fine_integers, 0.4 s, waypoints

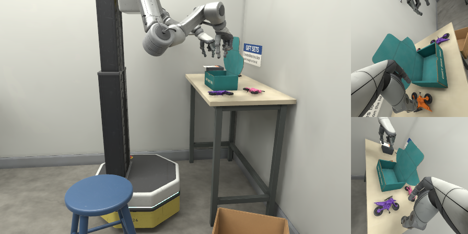R 476 -159 1002, 0 0 -100, 67 74 0, 30, tips 13 18 134, 17 81 135, 7 47 80, -11 44 71. L 467 260 964, 22 15 -96, -71 71 -5, 31, tips 13 -17 134, 17 -81 135, 6 -47 80, -10 -43 71. Base. Camera 214 -1589 1129, 2 95 -30, 100 -2 0
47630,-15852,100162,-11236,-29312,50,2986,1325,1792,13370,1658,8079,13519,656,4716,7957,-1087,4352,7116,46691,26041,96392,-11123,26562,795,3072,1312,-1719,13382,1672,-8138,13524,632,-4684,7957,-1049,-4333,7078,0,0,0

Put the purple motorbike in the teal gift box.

47032,-12461,92788,-3789,-31216,37,3288,1289,1674,13375,1657,8483,13555,656,4716,8057,-1080,4348,7071,52048,29402,85756,-5288,27149,1020,3248,1241,-1683,13356,1672,-8438,13524,632,-4684,8057,-1047,-4403,7133,-12,-21,-5
